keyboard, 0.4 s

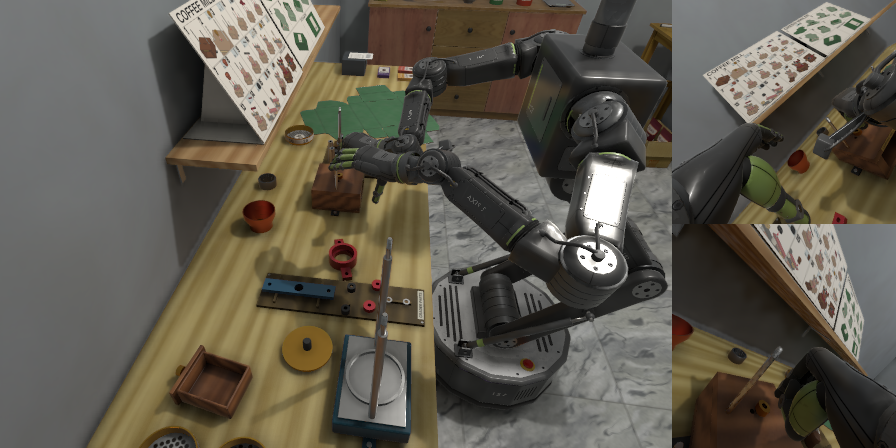R 16 637 986, -43 84 35, -65 -55 52, 0, tips 21 44 80, 18 45 124, 6 44 74, -10 40 66, -22 39 60. L 49 541 764, -40 87 30, 70 50 -51, 96, tips 15 12 123, 21 -106 124, 4 -106 125, -13 -107 122, -28 -104 102. Base. Camera 760, 0 66 75, 100 0 0

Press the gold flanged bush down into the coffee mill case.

R> f9 s2 index 1 0 1
